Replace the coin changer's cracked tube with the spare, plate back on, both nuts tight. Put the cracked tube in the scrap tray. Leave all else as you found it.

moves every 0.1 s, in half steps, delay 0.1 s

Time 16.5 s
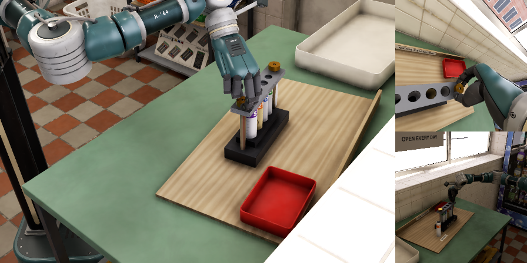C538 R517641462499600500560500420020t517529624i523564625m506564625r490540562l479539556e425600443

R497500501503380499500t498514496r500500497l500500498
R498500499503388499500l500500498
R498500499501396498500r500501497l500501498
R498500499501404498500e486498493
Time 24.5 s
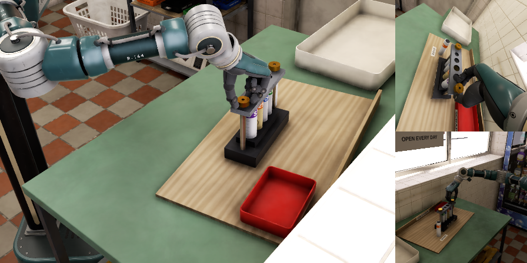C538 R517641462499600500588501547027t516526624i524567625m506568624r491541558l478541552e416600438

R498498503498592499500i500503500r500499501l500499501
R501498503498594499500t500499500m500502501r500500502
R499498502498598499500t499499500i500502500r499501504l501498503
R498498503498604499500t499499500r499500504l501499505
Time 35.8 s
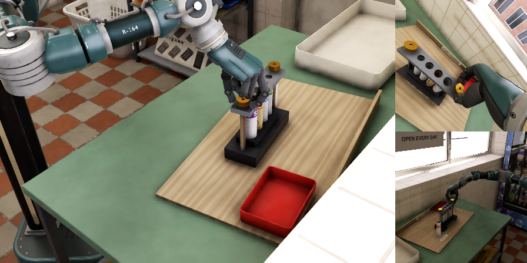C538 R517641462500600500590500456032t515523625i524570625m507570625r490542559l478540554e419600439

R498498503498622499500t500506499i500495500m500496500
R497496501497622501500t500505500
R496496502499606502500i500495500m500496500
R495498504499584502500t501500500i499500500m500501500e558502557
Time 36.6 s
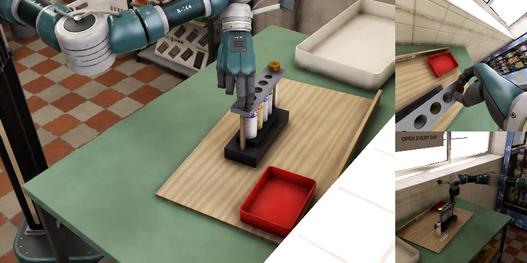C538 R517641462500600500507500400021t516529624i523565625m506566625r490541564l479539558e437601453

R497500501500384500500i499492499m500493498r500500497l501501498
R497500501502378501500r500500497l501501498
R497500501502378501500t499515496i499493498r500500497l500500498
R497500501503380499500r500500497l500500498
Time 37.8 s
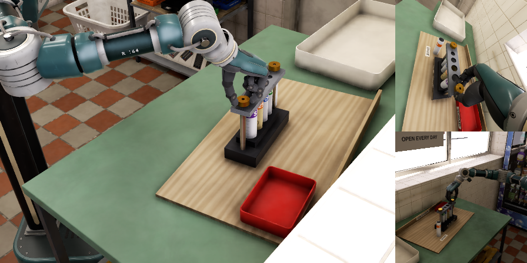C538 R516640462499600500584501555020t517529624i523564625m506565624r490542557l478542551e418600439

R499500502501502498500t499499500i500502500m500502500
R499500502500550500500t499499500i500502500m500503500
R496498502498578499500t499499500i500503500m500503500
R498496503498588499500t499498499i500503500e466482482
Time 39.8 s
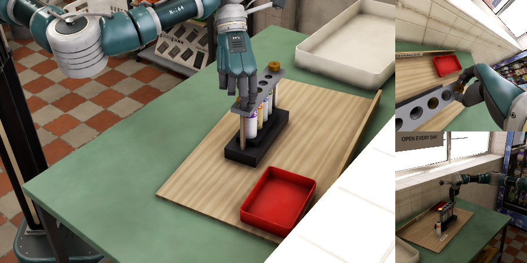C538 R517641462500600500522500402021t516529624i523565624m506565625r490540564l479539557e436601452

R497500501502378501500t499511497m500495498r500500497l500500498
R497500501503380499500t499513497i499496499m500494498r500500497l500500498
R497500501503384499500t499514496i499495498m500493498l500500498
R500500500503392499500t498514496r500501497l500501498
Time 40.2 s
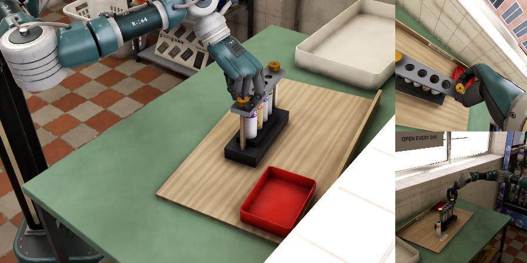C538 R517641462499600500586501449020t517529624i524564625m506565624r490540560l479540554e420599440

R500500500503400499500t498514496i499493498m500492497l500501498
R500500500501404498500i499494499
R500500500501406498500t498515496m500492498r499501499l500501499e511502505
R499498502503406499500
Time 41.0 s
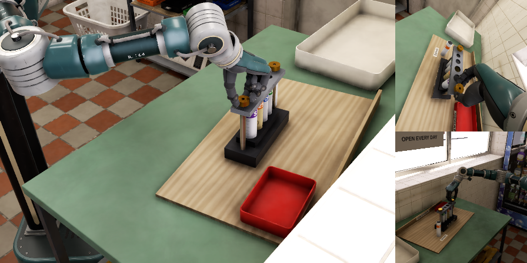C538 R517640462500600499573501569020t516529624i523564625m506564625r490542556l478542551e420601440

hold
hold
Rt498510497i500497499m500496498
R501500503500506500500t500502500i500499500m500499500
R499500502498528499500t500499500i500501500m500501500
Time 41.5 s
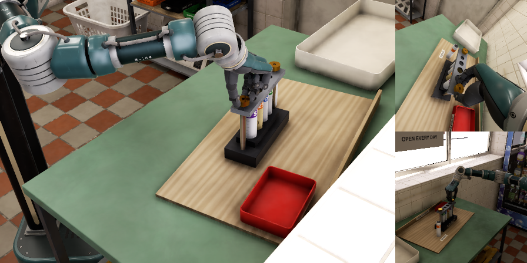C538 R517640462500600500566500575020t516529624i523564625m506564625r490543556l478542551e423601442

R499500502498552499500t500499500i500502500m500502500
R497500501498572499500t500499500i500503500m500502500
R498498503500586500500t500498500i500503500m500503500
R497498505500592500500t500497500i500503500m500504500e477482487
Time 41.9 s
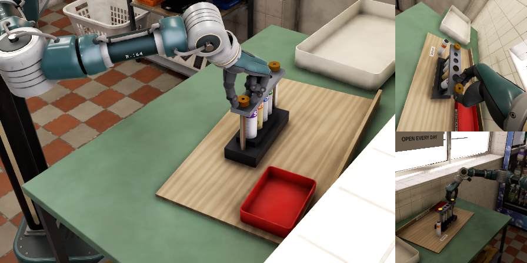C538 R517641462500600499585501552025t516526624i524566625m506566625r490543556l478542551e417601438

R499496504499594497500m500504500r500499502l500499501
R499496502498594499500i500502500r500500504l500498504e505504503
R499498502498600499500r500499503l500499503
R499500502498610499500t499500500r500498506l501499505
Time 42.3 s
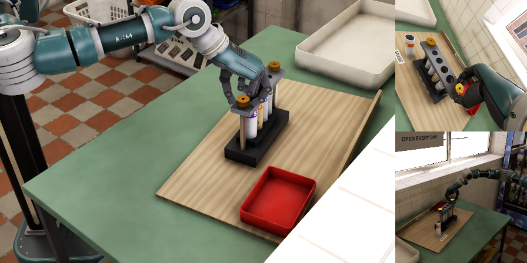C538 R517640462500600500600500491031t516523624i524569625m506570625r490542558l478540553e414599437

R499498502498618499500r500498505
R498498503498620499500t499502500m500499500r500499505l501499504e581504548
R498498503497622501500t500506500i500497500m500495500
R498496503497622501500
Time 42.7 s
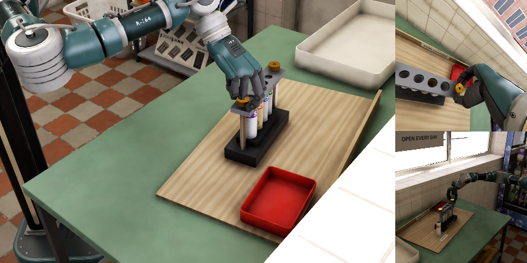C538 R517641462501600501565500424032t515523624i524570625m506570625r490540564l479539558e426601443

R498496503499606502500t500505500i500497501m500495500e578504568
R496498502499584502500t500499500i500497501
R494498501499534502500t501501499i500501500m500499499
R495500504501480503500t501509498i500498499m500496499r500500499l500500499e490492489
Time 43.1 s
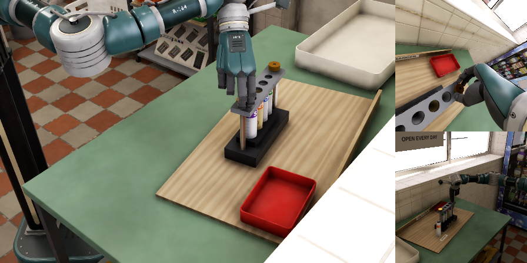C538 R517640462501600500498500400024t514527625i524566626m506566626r490540566l479539559e440601456

R496500502502430501500t501514496i499496498m500493497r500500497l500500497
R497498501502400501500t500511498m500494498l501500497
R497498501502384501500r500500497
R497500501502378501500t499511497m500494498r500500497l501501497
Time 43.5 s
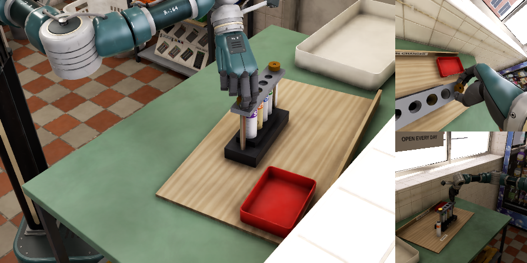C538 R517641462500600500533500406021t516529624i523566625m506566625r490540563l479539557e434600449

R497500501503378499500t499514496i500495499m500493498e415492447
R497500501501380498500t499515495m500492497r500500497l500500498
R498500499501388498500t499516495i499494499r500501497l500500498
R500500500501398498500
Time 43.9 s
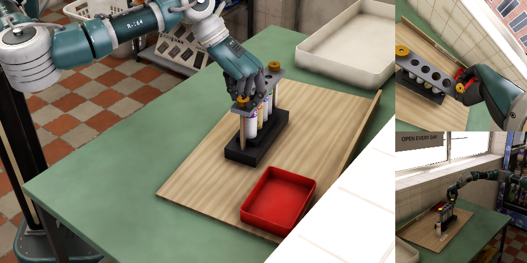C538 R516640462499600500592501460020t516530624i524565625m506565625r490540560l479540554e418599439

R500500500503404499500r500501498l500501498
R500500500503406499500
R500500500503406499500
R501500503503410499500t499509498i500497499m500496499
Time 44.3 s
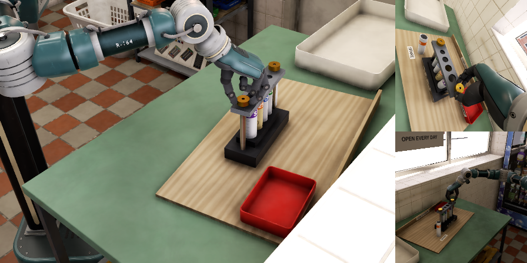C538 R516640462499600499596501526020t516530624i523565625m506565625r491541557l479540552e414599437

R501498503503420499500t500501500i500499500m500499500l500500501e542504523
R501498503503450499500t500499500i500501500m500501500
R501500503501502498500t500499500i500502500m500502500
R498500503498550499500t499499499i500503500m500503500
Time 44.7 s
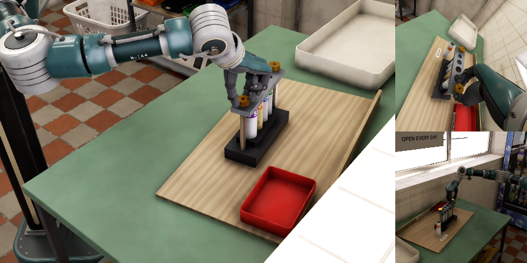C538 R517640462500600500571500570023t517527625i524566625m506565625r491541557l478540552e421600441

R496498502498578499500t499499499i500503500m500503500
R496496502498588499500t499498499m500503500
R498498503500592500500i500502500r500499502l500499501
R501498503500594500500t499498500r500500504
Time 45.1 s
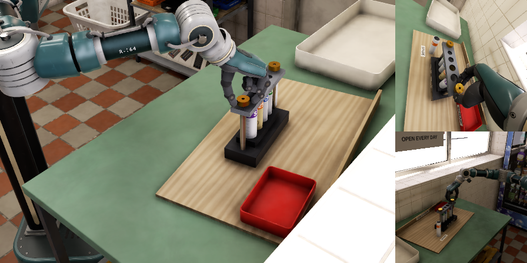C538 R517640462500600499594500533029t516525624i524569625m506569625r491541557l478540552e414599437

R501498503498598499500m500501500r500499503l501499505
R499498502498604499500t499499501i500501500r499501504
R498498503498612499500r499500504
R499498502498618499500l500500503
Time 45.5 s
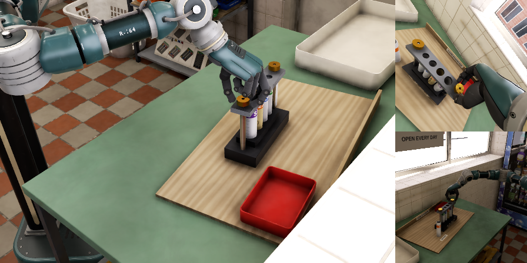C538 R517641462500600500595501468032t515523624i524570625m506571625r490540561l479539556e417599438

R498498503497622501500t500503500i500497500m500497500r500499503
R499496502497622501500t500506500i500496500m500495500e593504566
R498496503497618501500i500496500
R496496502497600501500t500505500i500496500m500495500
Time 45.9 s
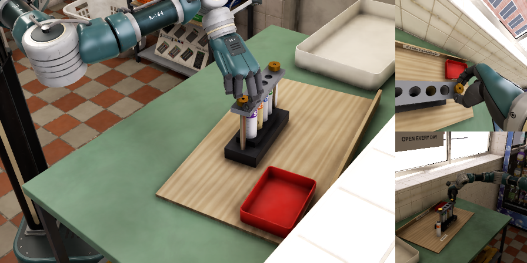C538 R517641462500600501541500409027t515526625i524568625m506568625r490540565l479539559e432601448

R493500503499570502500t500503499i500501500m500499500
R493500503501514503500t501508497i500498499m500496498r500501499l500500499e512494510
R496500502501460503500t502514496i499495499m500493497r500500497l501500497
R497498501502414501500i499494499r500500497
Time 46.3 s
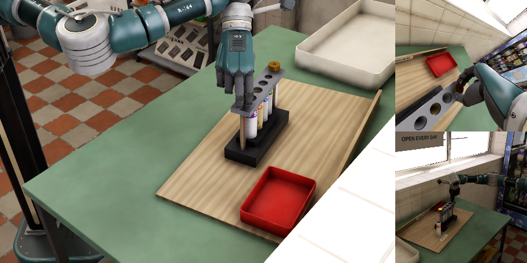C538 R517640462500600500500500400021t515529624i524566625m506566625r490540565l479539559e439600454

R498498499502392501500r500500497l501501497
R497500501503380499500t500514496m500493497r500500497e411494435
R499500502503380499500t500515495i499495498r500500497l500500498
R499498502503380499500r500500497l500500498
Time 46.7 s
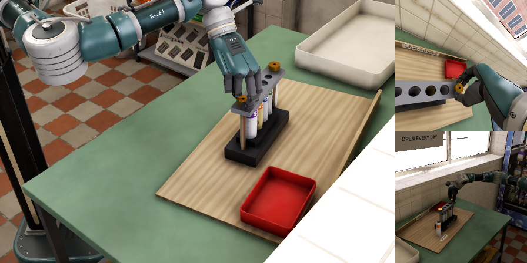C538 R517640462499600500559501419020t516529624i523565625m506565625r490540561l479540555e428600445

R499498502501384498500r500501497l500500498
R499496502501390498500
R499496502503398499500t500514496i500494499r500501498l500501498
R501496503503402499500
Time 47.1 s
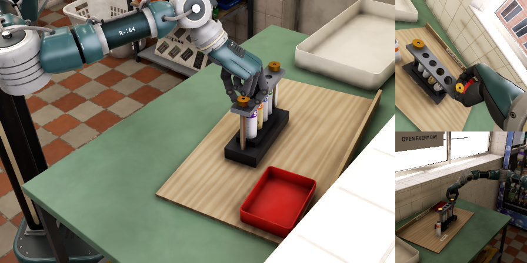C538 R516640462499600499599501485020t516530624i523565625m506565624r490541558l479540553e415599437

R501494503503404499500
R501494503503406499500r500501499l500501499e531508515
R499494504503416499500
R499496504501428498500
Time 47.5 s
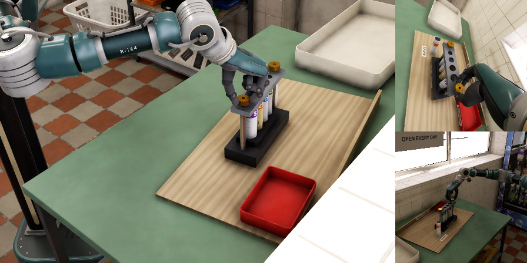C538 R517640462499600500587501549020t515530624i524565625m507565624r490541557l478541551e417600438

R499496504501454498500r499501499
hold
R497496505
hold
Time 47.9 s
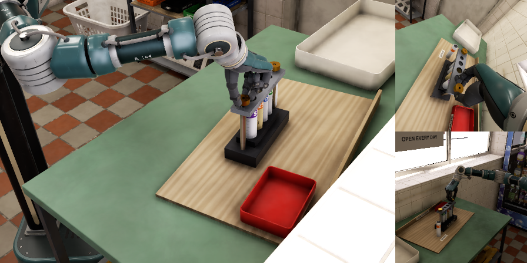C538 R517640462500600500566500575020t515529624i524564625m507565624r490543556l478542551e422601441

hold
hold
R498488503
R498476503
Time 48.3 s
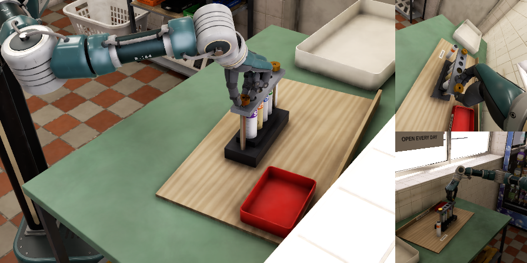C538 R517640462500600500566500575020t515529624i524564625m507565624r490543556l478542551e422601441

R496462499
R493454493500502500500
R484454470500510500500
R474458452500516500500
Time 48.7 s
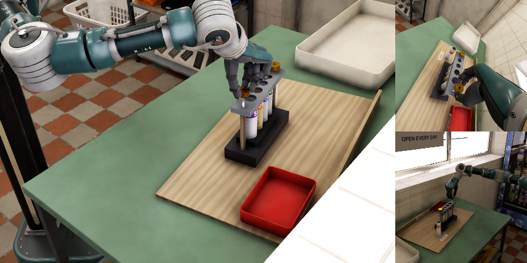C538 R516633462500600500566500575020t515530624i524565625m507565624r490543556l478542551e423599441

R468468443500520500500e465482480
R471478450500520500500
R476492463500516500500
R484508477500514500500
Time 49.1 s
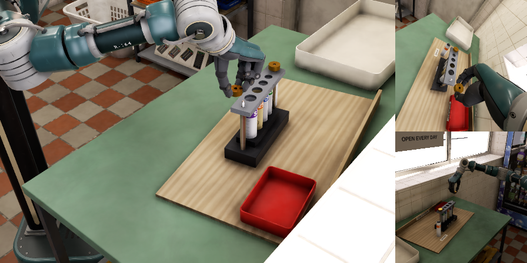C538 R511627451500600500575500566020t515530624i524565625m507565624r490543556l478542551e416596438

R488532485499514502500
R492554490499518502500
R493578493498524499500
R493592496498530499500
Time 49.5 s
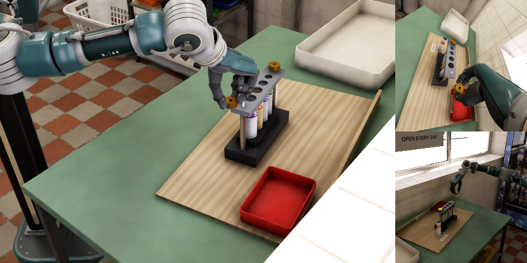C538 R509633447499600500581500558020t515530624i524565625m507565624r490543556l478542551e411597436

R492604497500534500500
R494608498500536500500
R496610499498536499500
R497606501498534499500
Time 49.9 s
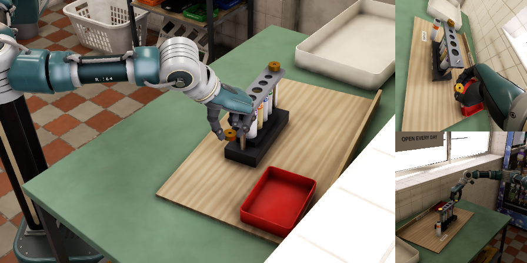C538 R509653446499600500592501538020t515530624i524565625m507565624r490543556l478542551e406601434

R496594502498530499500e501514503
R496578502498522499500t502514496i498494498e507512504
R498556503499514497500
R498542503
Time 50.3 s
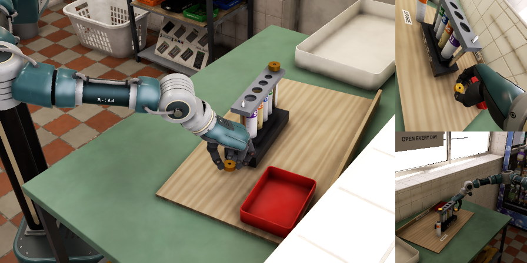C538 R508672445500600500598500519020t515530624i524565625m507565624r490543556l478542551e405604434

R497526501500502500500
R497514501t501510497i499495498m500495498
Rt500504499i500498499m500498499
R498500503500502500500t500499500i500501500m500501500
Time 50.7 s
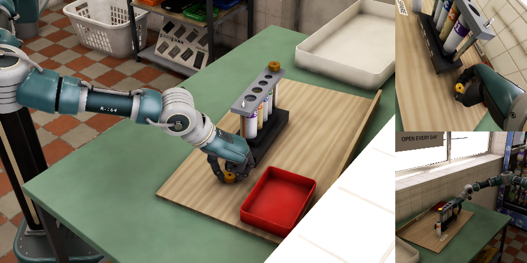C538 R508679445500600500599500516020t515529624i523565624m507565624r490543556l478542551e406606435

Rt500499500i500502500m500502500
Rt500499500i500502500m500502500
R498500503t500498500i500503500m500503500
Rt500494500i500505501m500506501r500499501l500499501
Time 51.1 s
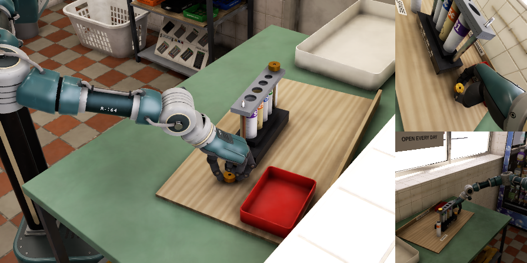C538 R508679445500600500599500515024t515527624i523567624m507567624r490543556l478542551e407606435

Rt500494500i500505501m500505501r501497503
Rr500499506l501498505
R499492502t500498500r500499504l501499504
R499482502i500501500r500500503
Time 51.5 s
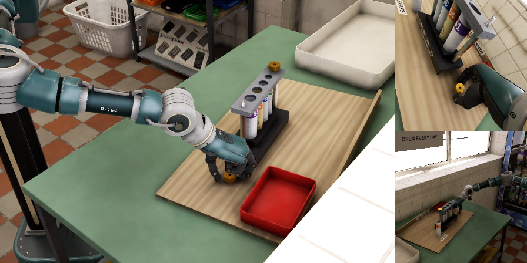C538 R508679446500600500599500515035t515522624i523572625m507572625r490540559l478540553e407606435

R499466502r500501504l500500502
R498450503498504499500m500501500r500501504
R498438503498512499500r500500502l500500502
R499428504500522500500r500500502
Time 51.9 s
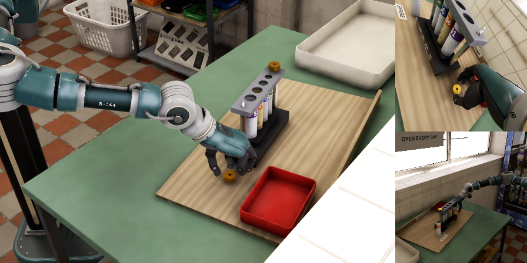C538 R509672445500600500599500513037t515521624i523573625m507573625r490541565l478540557e405603434

R501424506500530500500r500499501l500500502
R503422509500536500500
R504424512500538500500l501500501
R505424515500540500500
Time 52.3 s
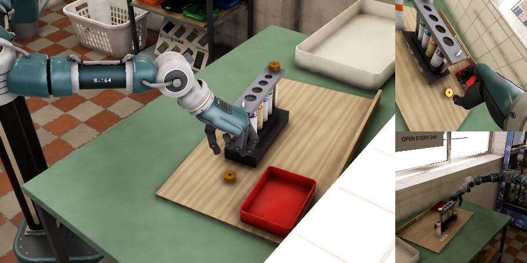C538 R509659446500600500600500495037t515521624i523573625m507574625r490540566l478540559e403601433

R508424517499540502500
R510424521497540501500
R513428528498540499500e536488511
R516432534500540500500e547486516
